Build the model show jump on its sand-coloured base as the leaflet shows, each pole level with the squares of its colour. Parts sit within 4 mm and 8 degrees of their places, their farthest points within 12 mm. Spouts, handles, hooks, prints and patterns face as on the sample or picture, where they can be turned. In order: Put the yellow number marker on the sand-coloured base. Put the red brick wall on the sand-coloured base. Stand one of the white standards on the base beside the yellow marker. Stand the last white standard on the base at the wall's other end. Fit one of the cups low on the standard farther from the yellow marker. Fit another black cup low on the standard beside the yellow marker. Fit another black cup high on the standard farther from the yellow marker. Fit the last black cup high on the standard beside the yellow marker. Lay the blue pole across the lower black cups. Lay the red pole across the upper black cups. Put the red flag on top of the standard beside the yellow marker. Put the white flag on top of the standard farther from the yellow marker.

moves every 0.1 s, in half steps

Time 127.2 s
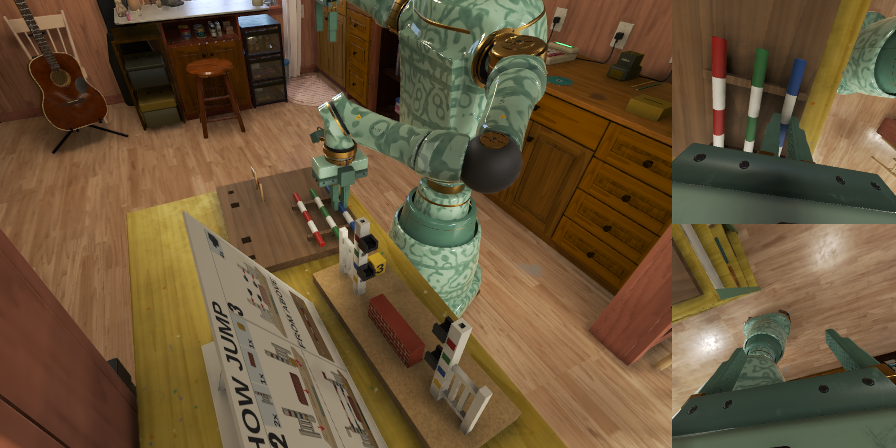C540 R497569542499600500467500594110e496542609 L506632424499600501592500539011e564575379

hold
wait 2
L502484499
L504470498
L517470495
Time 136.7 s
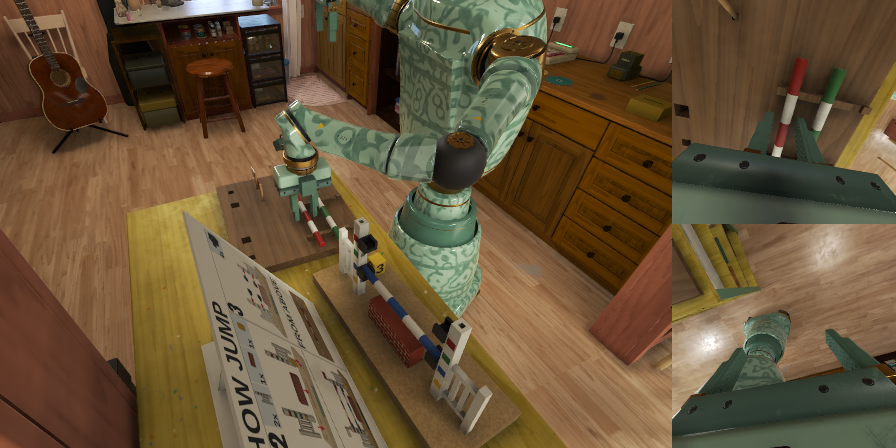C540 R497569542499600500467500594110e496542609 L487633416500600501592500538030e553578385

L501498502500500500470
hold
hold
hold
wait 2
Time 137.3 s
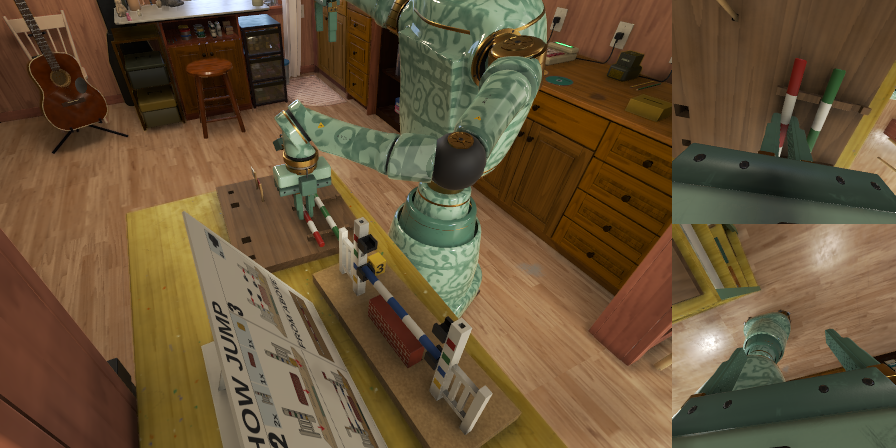C540 R497569542499600500467500594110e496542609 L487632416500600501592500538011e553578385

L500482500
L500464496
L497450482
L494442464
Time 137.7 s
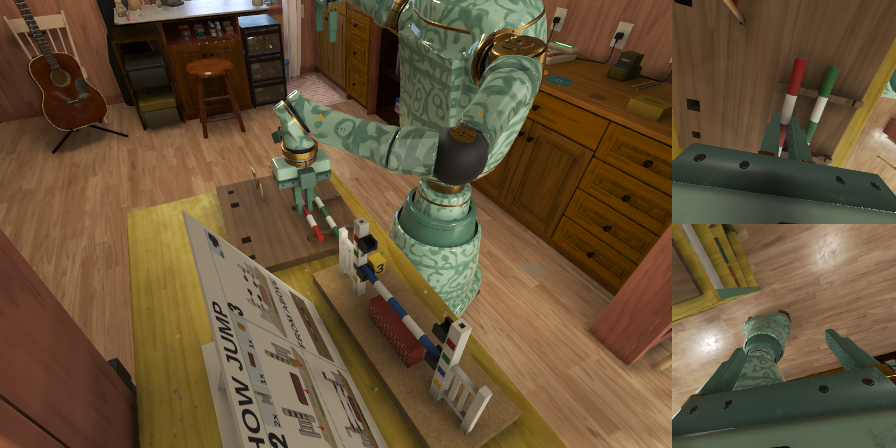C540 R497569542499600500467500594110e496542609 L486626414499600501592500538011e553575384

L491434441500498500500
L491426426500496500500
L498426418500496500500
L507428413498496501500
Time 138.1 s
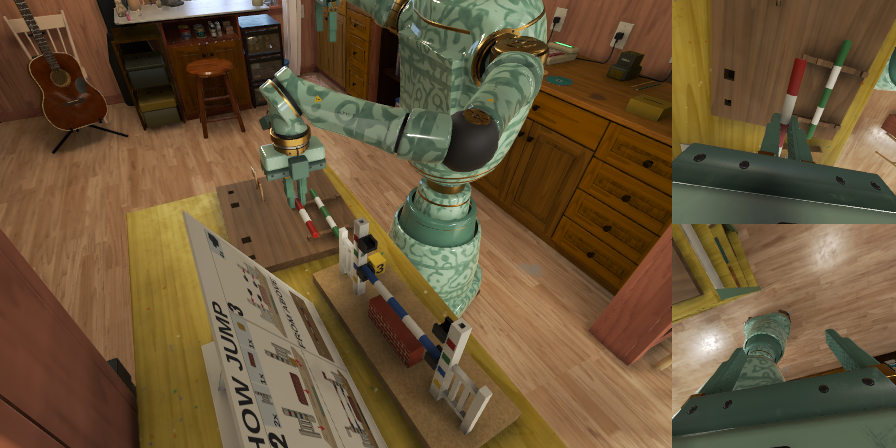C540 R497569542499600500467500594110e496542609 L484612400500600502592500540011e555567382

L519434410498494501500
L527440409500494500500
L535446407499494498500
L541448407499494498500
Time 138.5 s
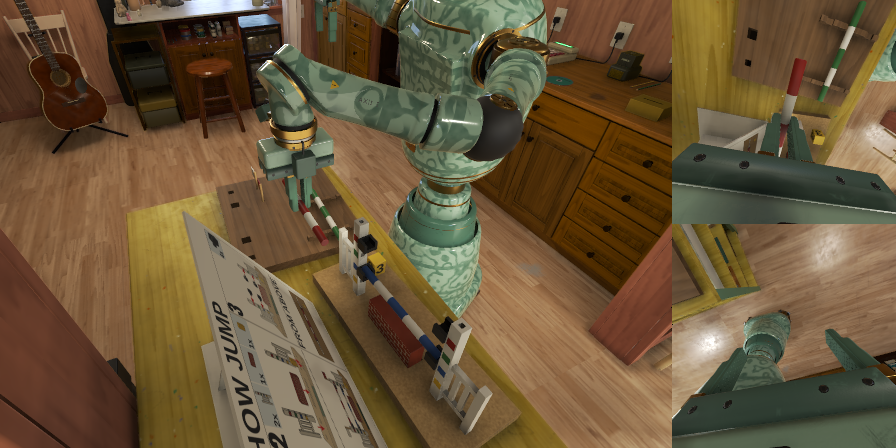C540 R497569542499600500467500594110e496542609 L488600383499600502590500543011e561560379

L548454408
L555458410500496500500
L561462414500494500500
L567466418498494501500
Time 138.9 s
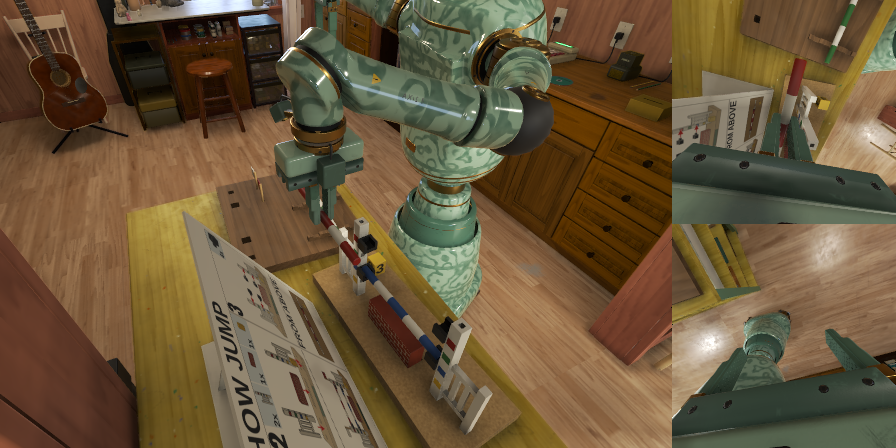C540 R497569542499600500467500594110e496542609 L499591364500600502589499547011e569556376

L576472423497496499500
L583478429499496498500
L585490439
L579502452500498500500
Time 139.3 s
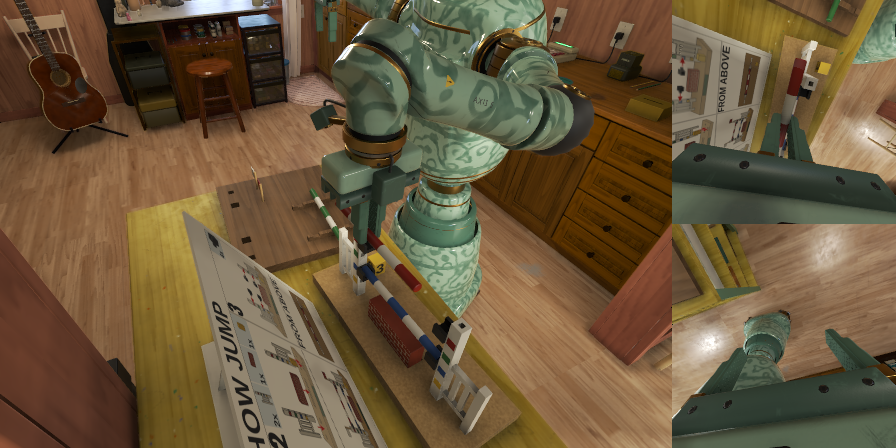C540 R497569542499600500467500594110e496542609 L515585348500600502587499549011e580555373

L557514470
L532522484499498498500
L513516495
hold
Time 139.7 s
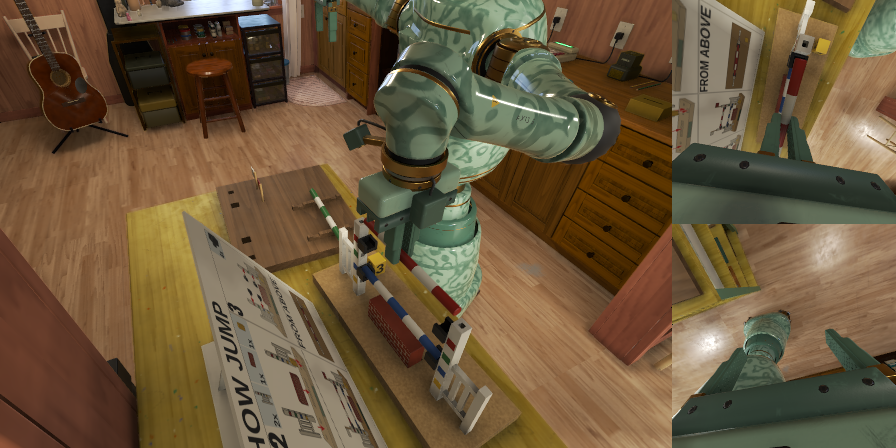C540 R497569542499600500467500594110e496542609 L525589342500600501586499550011e587557371

hold
hold
hold
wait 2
L502512504501500502500
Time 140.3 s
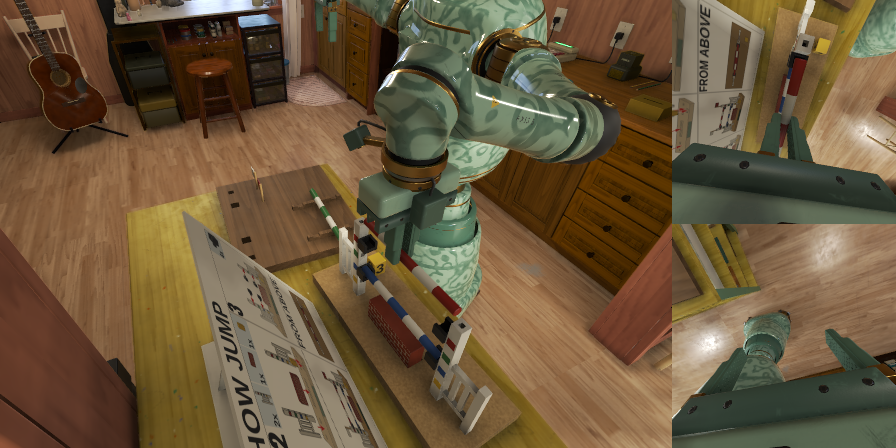C540 R497569542499600500467500594110e496542609 L525589342500600501586499550011e587557371

L499524509502500504500
L500532506
L502534504
L501530502
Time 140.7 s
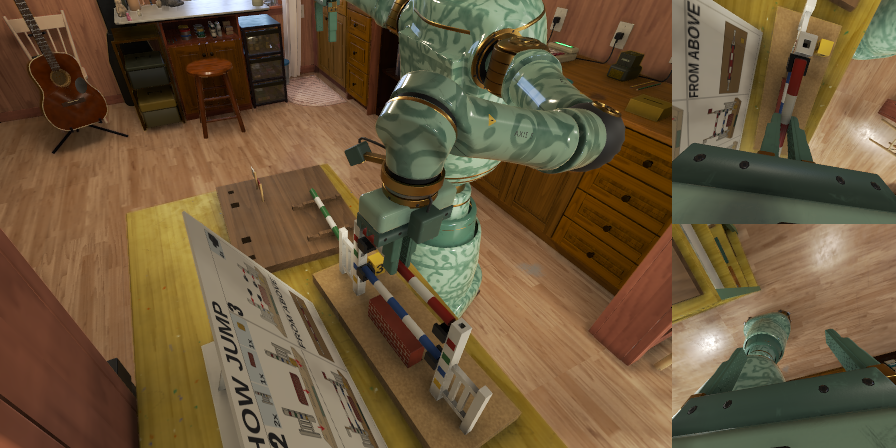C540 R497569542499600500467500594110e496542609 L525596343499600502586500551011e590560371

L501520502
L500514500
L500514500
hold
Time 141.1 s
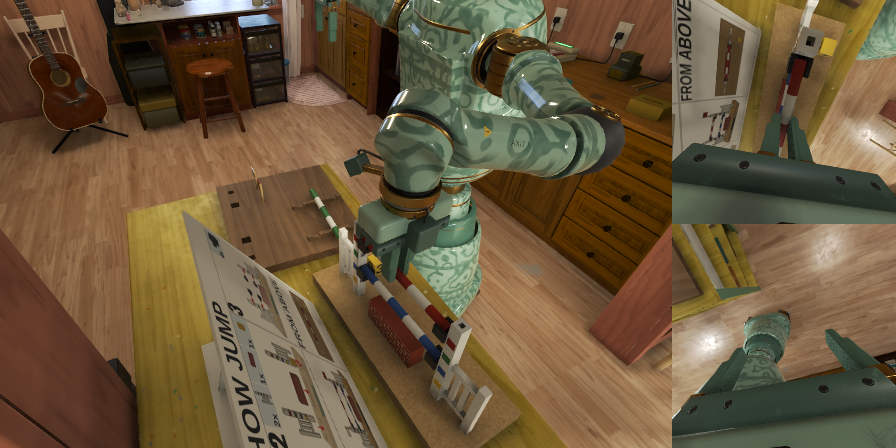C540 R497569542499600500467500594110e496542609 L525600343499600502586500550011e590562371

hold
L503500501
hold
L500500500500500500516
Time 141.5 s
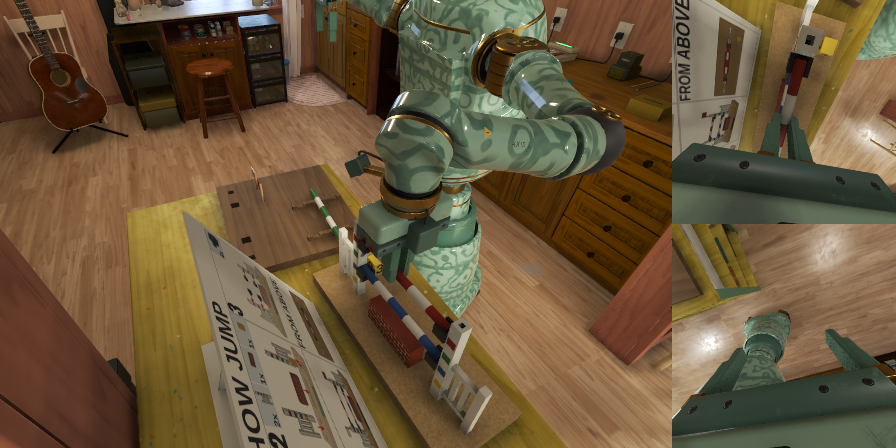C540 R497569542499600500467500594110e496542609 L525600343499600502586500550011e591562371

hold
hold
hold
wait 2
L503480501
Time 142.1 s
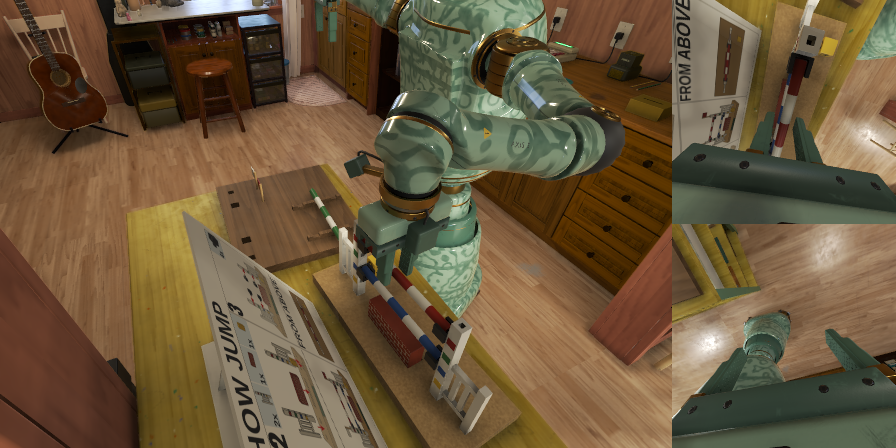C540 R497569542499600500467500594110e496542609 L525600343499600502586500551027e590562371

L501460502
L493450509
L484452524502502499500
L465456547503502501500
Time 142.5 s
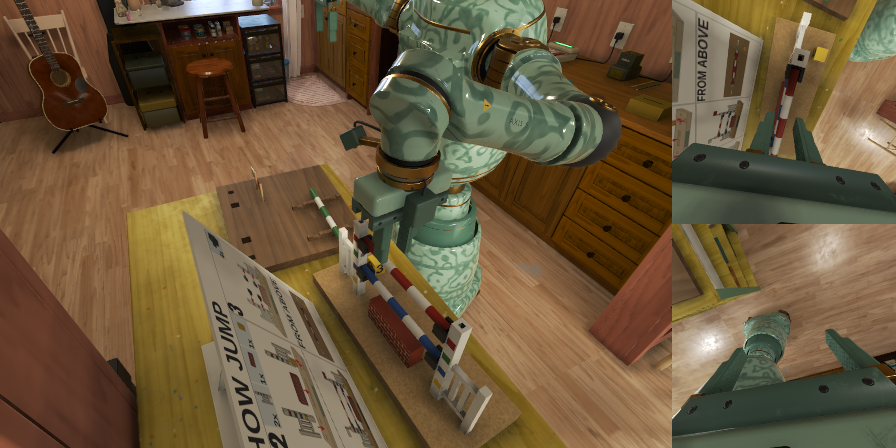C540 R497569542499600500467500594110e496542609 L523590346499600503587500550027e588559371

L449462569503502501500
L439476586503504501500
L433488593505504502500
L431502594506504504500
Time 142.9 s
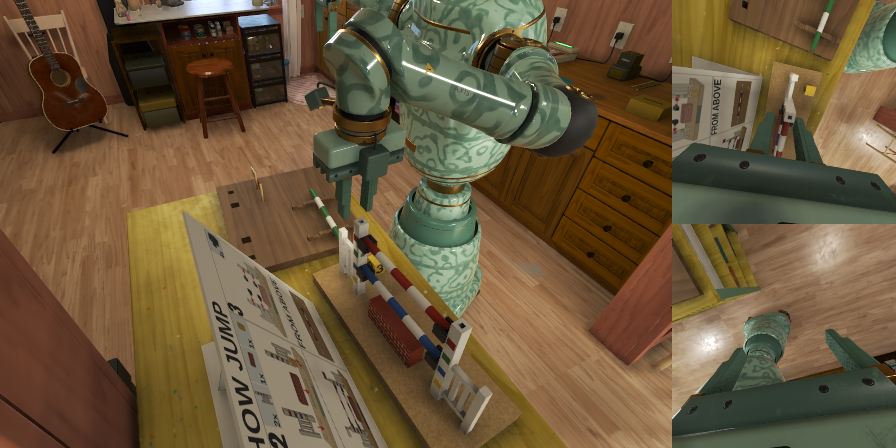C540 R497569542499600500467500594110e496542609 L509586364497600505588500548027e580555373

L431512594506504504500
L433520593506504504500
L433522593506504504500
L433526593508504503500
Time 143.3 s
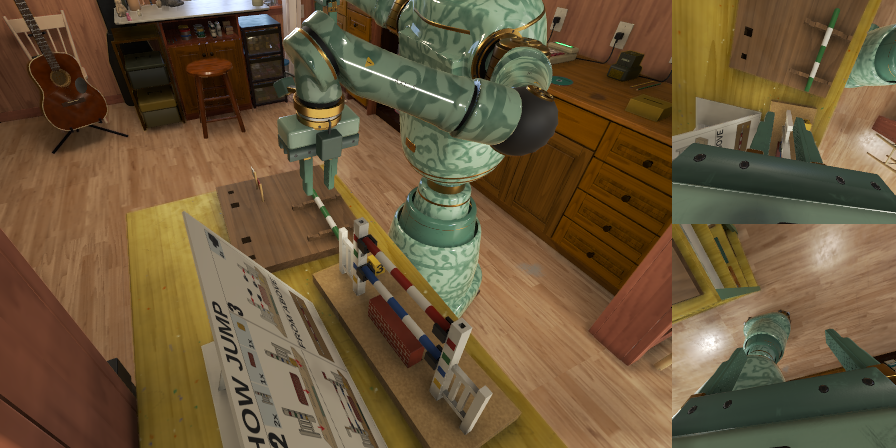C540 R497569542499600500467500594110e496542609 L495590384495599509589500545027e569556376

L433528593508506503500
L432532591506506504500
L433534589506504504500
L434536591506504504500
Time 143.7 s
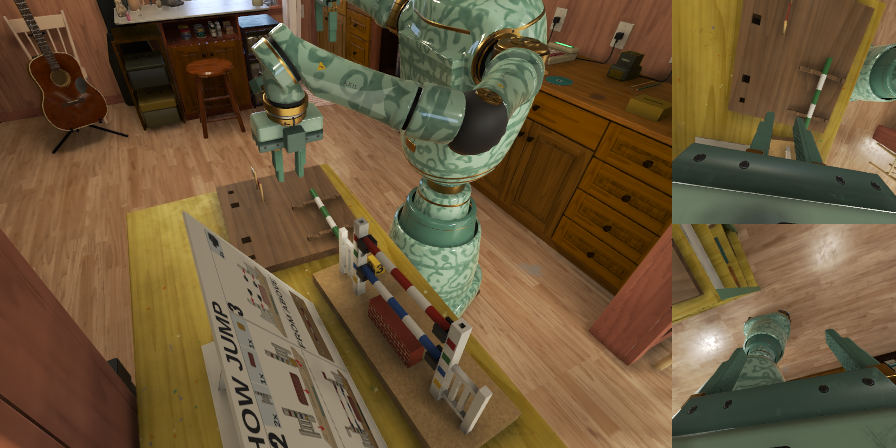C540 R497569542499600500467500594110e496542609 L481597403494599514591499542027e555560382

L436536590506504504500
L435538588506504504500
L437542587504504505500
L442546579504504505500
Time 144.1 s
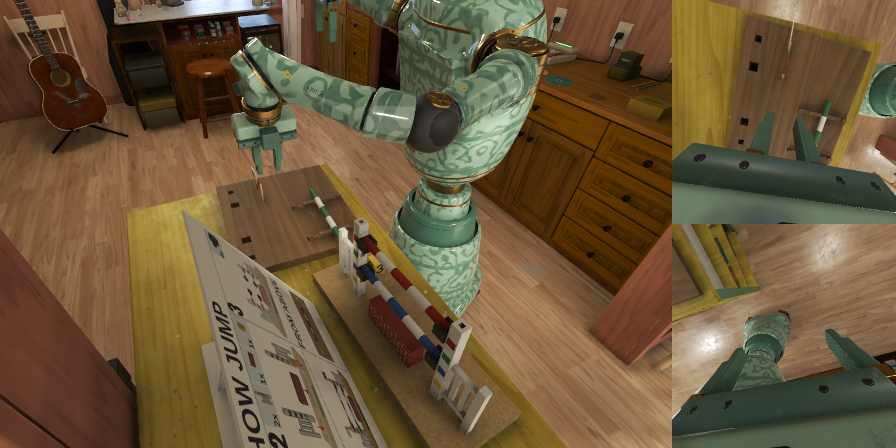C540 R497569542499600500467500594110e496542609 L467606422493598518592500539027e542565392

L449548569
L464544550
L481534527501500502500
L493520509
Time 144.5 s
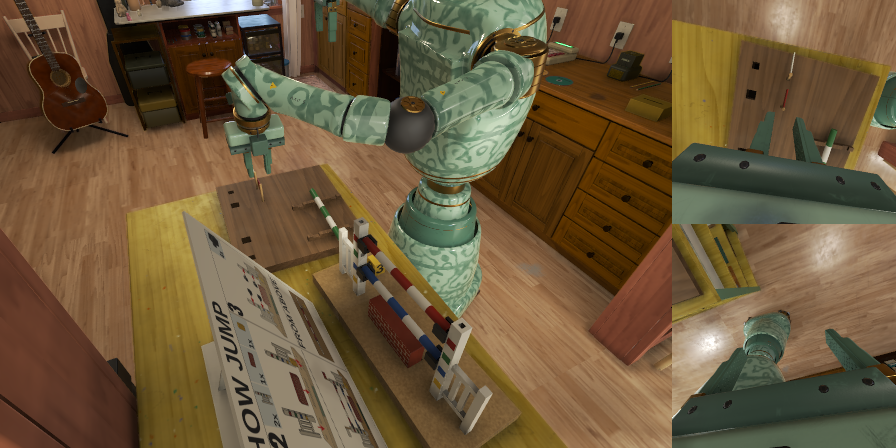C540 R496569542499600500467500594110e496542609 L461614431492598519592500538027e534570400

L498506501
hold
hold
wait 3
L499520503
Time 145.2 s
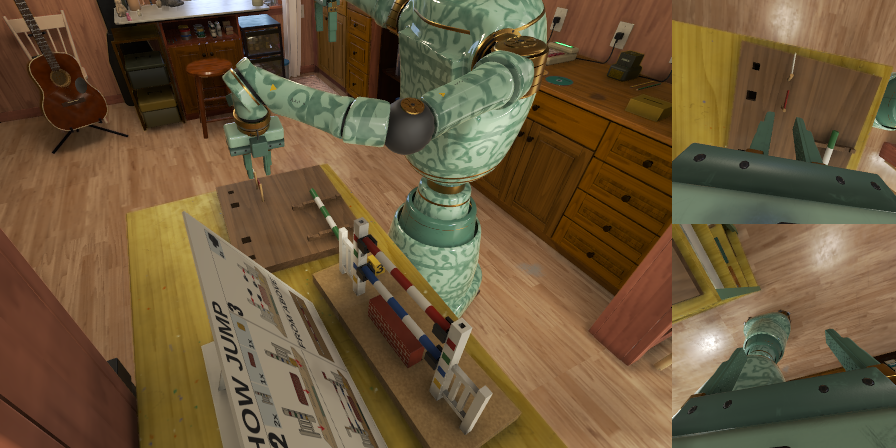C540 R497569542499600500467500594110e496542609 L461615431492598519592500538027e534570400

L499540507499500503500
L498552510
L497550508
L497542508
